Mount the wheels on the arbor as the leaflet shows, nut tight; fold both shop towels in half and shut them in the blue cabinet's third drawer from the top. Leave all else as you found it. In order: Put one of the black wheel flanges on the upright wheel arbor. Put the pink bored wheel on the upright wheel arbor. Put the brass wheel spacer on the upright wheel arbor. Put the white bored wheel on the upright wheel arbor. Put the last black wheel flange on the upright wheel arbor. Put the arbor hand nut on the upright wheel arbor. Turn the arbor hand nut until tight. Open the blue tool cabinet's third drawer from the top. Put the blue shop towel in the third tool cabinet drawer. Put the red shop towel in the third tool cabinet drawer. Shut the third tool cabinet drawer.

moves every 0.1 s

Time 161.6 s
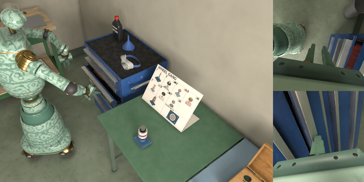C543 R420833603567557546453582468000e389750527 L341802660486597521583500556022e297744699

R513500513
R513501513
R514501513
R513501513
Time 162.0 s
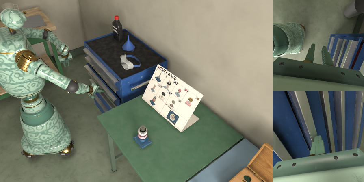C543 R426833608568557546453582468000e390750533 L340802660486597521583500556022e297744699

R512500511
R507500506
hold
hold
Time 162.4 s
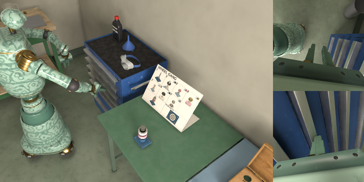C543 R430834611567557547453582467000e390751536 L341802660486597521583500556022e297744699

hold
hold
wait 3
R500500499
hold
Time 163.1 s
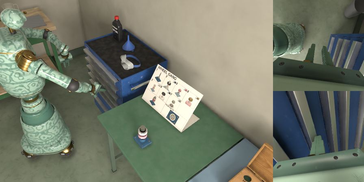C543 R430834611567557547453582467000e390751535 L341802660486597521583500556022e297744699

hold
hold
R490496493500500500540 L500499500500500500540
R480493486500500500540e500495484 L500499500500500500540
R473491481500500500540e499495479 L499499499500500500540
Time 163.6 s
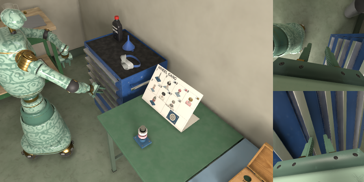C543 R427833609567558546453582467031e390750532 L341802661486597521583500556043e297744699

R469490478500500500530e497496475 L499500499500500500512
R468490477e495497475
R470490479e494497477
R475492483e495499483
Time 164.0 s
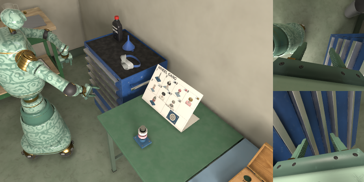C543 R412828598567558546452582467070e388748521 L341802660486597521583500556070e297744699

R483495488
R491498494
hold
R500499500
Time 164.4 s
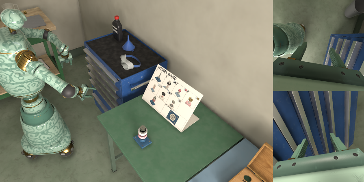C543 R407826595567558546453582467070e387748518 L341802660486597521583500556070e297744699

hold
hold
hold
hold
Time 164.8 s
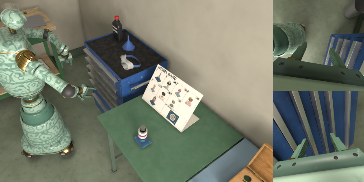C543 R407826595567558547453582467070e387748518 L341802660486597521583500556070e297744699

hold
hold
hold
hold
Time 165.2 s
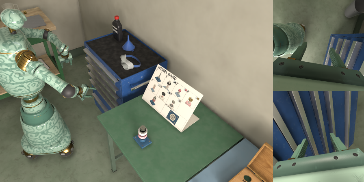C543 R407826595567558547453582467070e387748518 L341802660486597521583500556070e297744699

done
